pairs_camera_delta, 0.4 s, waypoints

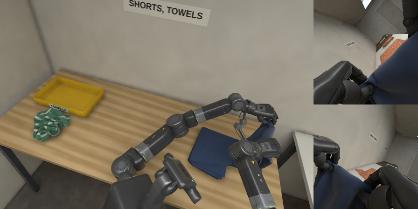R 496 190 902, 44 32 84, 88 -33 -33, 0, tips 21 44 122, 21 62 127, 3 56 125, -12 51 122, -28 52 110. L 564 94 1011, 53 58 62, -83 18 53, 0, tips 22 -46 122, 19 -62 127, 3 -55 125, -13 -50 121, -28 -52 109. Base. Camera 1010, 8 -72 -69

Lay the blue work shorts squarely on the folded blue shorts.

R: position x=+0 y=+0 z=+0 rotation rx=-2.0 ry=-3.3 rz=+4.7 thumb thumb_x=+0 thumb_y=+31 thumb_z=-19 index index_x=-2 index_y=-28 index_z=-12 middle middle_x=+1 middle_y=-10 middle_z=-5 ring ring_x=+0 ring_y=+0 ring_z=+0 little little_x=+0 little_y=+0 little_z=+0 | L: position x=-1 y=+0 z=+0 rotation rx=-0.1 ry=-0.4 rz=-0.1 thumb thumb_x=-1 thumb_y=-29 thumb_z=-18 index index_x=+1 index_y=+27 index_z=-12 middle middle_x=+1 middle_y=+10 middle_z=-5 ring ring_x=+0 ring_y=-1 ring_z=+0 little little_x=+0 little_y=-1 little_z=+0 | base forward=+0 left=+0 turn_left=+0.0
